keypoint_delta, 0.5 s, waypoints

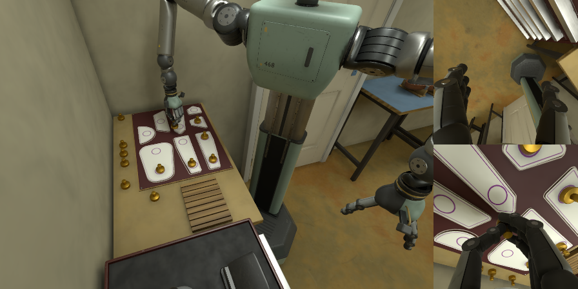R -211 741 997, 4 99 -12, 89 -9 -45, 1, tips 0 -8 144, 23 -3 143, 0 11 147, -23 6 146. L 432 560 310, 0 100 1, -86 0 51, 126, tips 0 76 145, 23 -74 147, 0 -74 147, -23 -74 147. Base. Camera 1676, 1 67 74, 100 -2 0

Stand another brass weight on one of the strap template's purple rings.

R513530552505500498497500502t500513494i500500500m500487494r500492496 L499500500 B500500500
